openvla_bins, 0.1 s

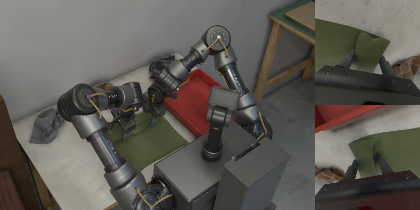R -35 47 1668, -21 52 83, 56 76 -34, 56. L -153 102 1604, -21 52 83, -56 -76 34, 69. Base. Camera 1212, 3 -72 -69

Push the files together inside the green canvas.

128 127 127 135 126 133 124 128 127 127 135 125 132 154 128 128 128
